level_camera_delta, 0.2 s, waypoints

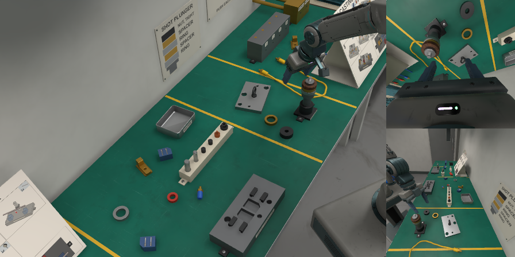R 265 927 1119, -16 94 31, -90 -1 -44, 72. Base. Camera 1117, -6 72 70, 100 8 0

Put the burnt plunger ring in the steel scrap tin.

R541499511501510500500 B500500500
